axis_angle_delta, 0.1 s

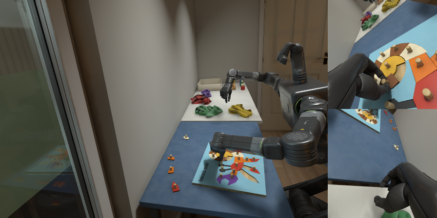R 419 -421 154, 0 0 -100, 46 89 0, 12, tips 15 28 124, 15 66 126, 6 43 74, -10 40 66, -22 40 59. L 467 225 33, 2 -22 -98, -12 97 -22, 0, tips 15 -36 124, 16 -57 125, 7 -45 63, -10 -42 56, -22 -42 51. Base. Camera 441 1207 639, 29 -91 -30, -96 -27 -11

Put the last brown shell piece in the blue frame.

right position: 0.0 0.0 0.0; gripper: 1.2; thumb: 0.0 -0.1 0.0; index: 0.0 0.0 -0.1; middle: 0.0 0.0 0.0; ring: 0.0 0.0 0.0; little: 0.0 0.0 0.0
left position: -0.1 0.1 -0.1; rotation: 1.00 0.00 0.01 2.4; gripper: 0.0; thumb: 0.2 -1.4 -0.5; index: 0.2 1.4 -0.5; middle: 0.0 0.1 0.1; ring: 0.0 0.1 0.1; little: 0.0 0.0 0.0
base: 0.0 0.0 0.0
